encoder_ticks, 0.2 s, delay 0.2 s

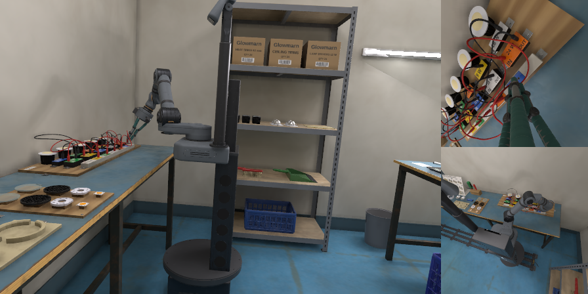R joints -9 73 36 94 22 63 -96, 530 -282 845, 48 17 -86, -11 -96 -25, 10. Torso joints 630. Base. Camera -146 1584 1124, 5 -99 -16, -100 -6 6
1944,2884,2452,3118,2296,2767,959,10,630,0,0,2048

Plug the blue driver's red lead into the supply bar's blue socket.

1928,2895,2460,3128,2314,2731,954,0,630,0,0,2048
